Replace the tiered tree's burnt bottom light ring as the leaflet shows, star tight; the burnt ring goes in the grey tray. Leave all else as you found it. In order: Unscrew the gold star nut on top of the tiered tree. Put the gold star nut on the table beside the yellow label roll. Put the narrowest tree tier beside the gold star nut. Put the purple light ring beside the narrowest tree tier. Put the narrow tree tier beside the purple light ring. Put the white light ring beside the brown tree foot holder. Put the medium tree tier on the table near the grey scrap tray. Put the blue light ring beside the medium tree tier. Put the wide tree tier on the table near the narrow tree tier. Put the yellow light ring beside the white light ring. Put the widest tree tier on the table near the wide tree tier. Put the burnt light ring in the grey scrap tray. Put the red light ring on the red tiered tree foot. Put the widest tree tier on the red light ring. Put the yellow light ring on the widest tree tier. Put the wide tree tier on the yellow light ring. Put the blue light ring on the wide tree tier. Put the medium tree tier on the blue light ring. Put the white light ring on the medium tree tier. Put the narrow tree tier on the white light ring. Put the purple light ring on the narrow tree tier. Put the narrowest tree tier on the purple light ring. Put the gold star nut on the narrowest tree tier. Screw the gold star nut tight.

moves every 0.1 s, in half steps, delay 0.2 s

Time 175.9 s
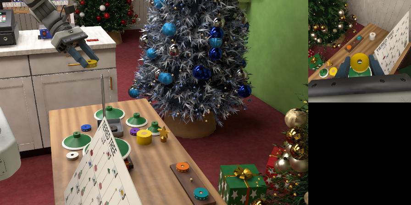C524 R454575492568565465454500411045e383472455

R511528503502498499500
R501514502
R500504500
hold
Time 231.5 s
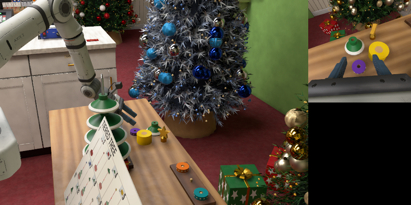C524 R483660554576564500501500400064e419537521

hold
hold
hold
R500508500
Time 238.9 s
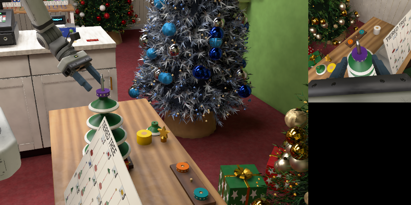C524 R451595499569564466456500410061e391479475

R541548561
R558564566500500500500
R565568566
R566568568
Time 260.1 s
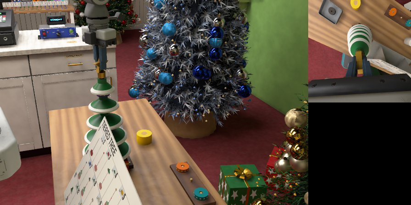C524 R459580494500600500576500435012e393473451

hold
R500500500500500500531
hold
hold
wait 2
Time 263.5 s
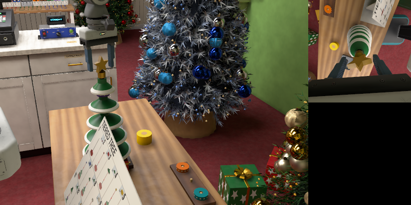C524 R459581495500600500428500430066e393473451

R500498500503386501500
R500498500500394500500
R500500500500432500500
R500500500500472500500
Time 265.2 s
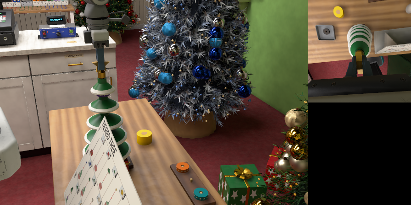C524 R458581494500600500511500401012e393473451

R499500498500614500500
R499500498500614500500
R499500498500614500500
R499500498500614500500
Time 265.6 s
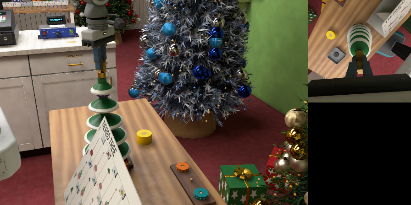C524 R459581495500600500435500424012e393473451

R499500498500614500500
R499498498500614500500
R498498497500614500500
R498498497500614500500
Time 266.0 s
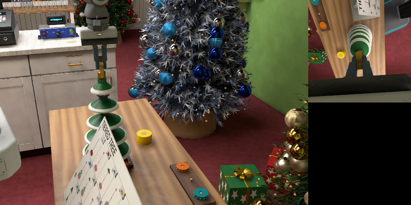C524 R459581495501600500400501496012e393473451

R498498497500614500500
R499498498501614502500
R499498498499614503500
R497498499499614503500
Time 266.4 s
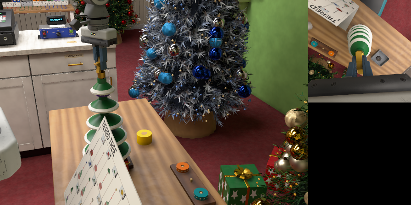C524 R459581495501600500422501563012e393473451

R496498498500614500500
R496498498500614500500
R497498499501614502500
R497498499499614503500
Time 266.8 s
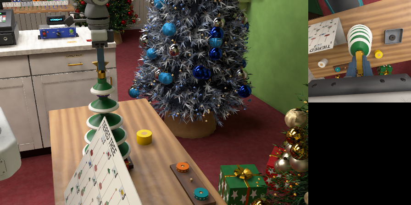C524 R459581494501600500493500600012e393473451

R497498499501614502500
R497498499501614502500
R497498499501614502500
R498498501501614502500
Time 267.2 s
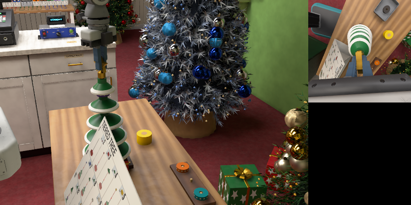C524 R459581494500600500575500566012e393473451

R498498501501614502500
R498498501501614502500
R498498501501614502500
R498498501501606502500
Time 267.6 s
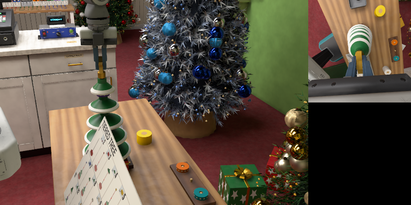C524 R459581494500600500600500490012e393473451

R498498501500568500500
hold
R500498500500504500500
hold
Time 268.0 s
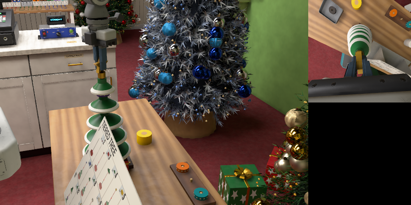C524 R459581494500600500577500436012e393473451

R500498500500500500531
hold
hold
hold
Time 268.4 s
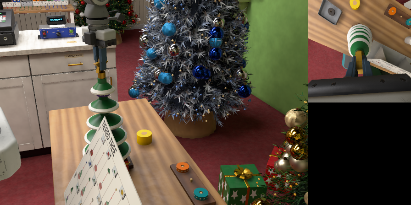C524 R459581494500600500576500435021e393473451

hold
hold
R500500500500492500524
R500500500500454500500
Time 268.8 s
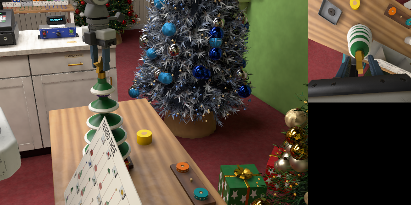C524 R459581494500600500576500435043e393473451

R500500500501414502500
R500500500501392502500
R500500500500386500500
R500498500502386499500
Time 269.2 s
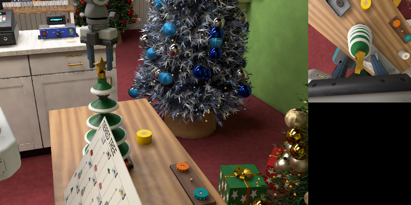C524 R459581494499600500596501471059e394473451

R497498499502386499500
R499500498500386500500
R500500500500386500500
R501500502500386500500
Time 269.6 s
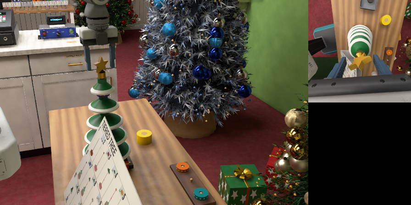C524 R458581494500600500581500559067e393473451

R500500500500386500500
R499500498500386500500
R500500500500388500500
R500500500500388500500
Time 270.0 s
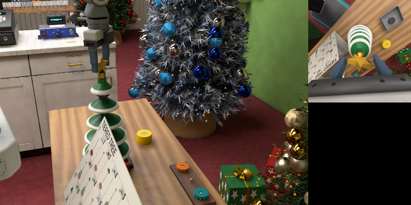C524 R458581494500600500512500599067e393473451

R500498500500386500500
R500498500500386500500
R500500500500386500500
R500500500500386500500
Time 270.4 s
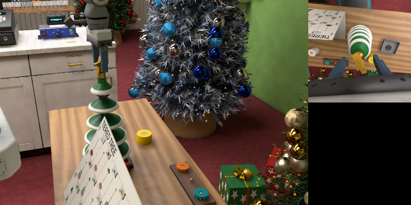C524 R458580494500600500444500583067e393473451

R500500500500386500500
R500500500500386500500
R500500500500388500500
R500500500500388500500
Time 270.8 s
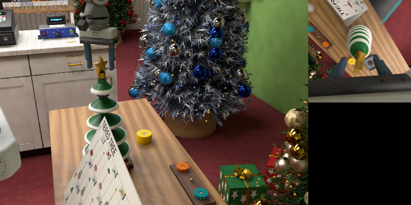C524 R458581494500600500401500515067e393473451

R500500500502386499500
R500500500502386499500
R499498498500386500500
R500498500500386500500
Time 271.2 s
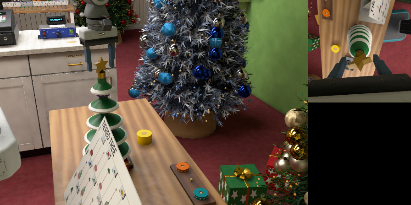C524 R458581494501600500428501431067e393473451

R500500500500386500479
R500500500500386500500
R500500500500394500500
R500500500500432500500
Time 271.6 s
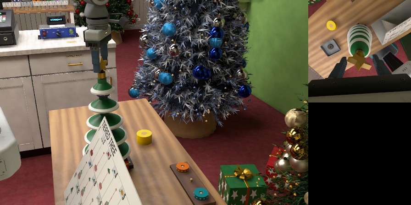C524 R458581494500600500492500400060e393473451

hold
R500500500500496500500
R500500500500500500460
R500500500500500500460
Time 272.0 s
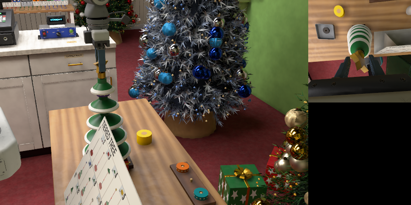C524 R458581494500600500532500405046e393473451

R500498500500500500460
R500498500500500500460
hold
hold
hold
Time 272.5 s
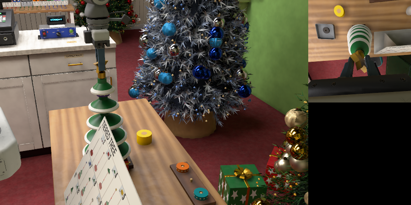C524 R459580494500600500532500405020e393473451

hold
hold
hold
R500500500500546500500
R500500500500592500500
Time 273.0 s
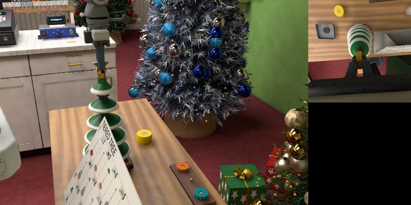C524 R459580494500600500532500405012e393473451

R500500500500612500500
R500500500500614500500
R499500498500614500500
R499500498500614500500
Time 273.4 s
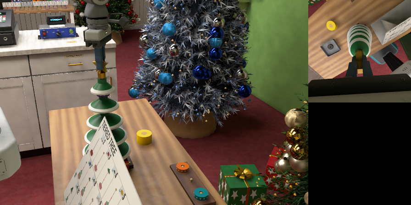C524 R459580495500600500461500408012e393473451

R499500498500614500500
R499500498500614500500
R499500498500614500500
R499500498500614500500
